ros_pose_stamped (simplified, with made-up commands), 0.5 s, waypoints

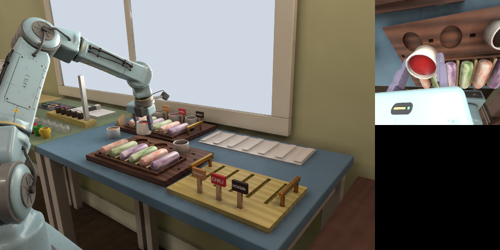R 618 181 94, 20 6 -98, 12 -99 -4, 53. Base. Camera -89 -628 415, 72 63 -29, 65 -76 -5
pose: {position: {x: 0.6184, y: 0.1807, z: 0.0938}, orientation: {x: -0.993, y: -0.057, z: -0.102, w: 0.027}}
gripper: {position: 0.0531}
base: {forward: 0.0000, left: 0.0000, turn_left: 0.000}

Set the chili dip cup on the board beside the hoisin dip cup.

pose: {position: {x: 0.6385, y: 0.1267, z: 0.0598}, orientation: {x: -0.995, y: -0.024, z: -0.096, w: 0.024}}
gripper: {position: 0.0502}
base: {forward: 0.0000, left: 0.0004, turn_left: 0.000}
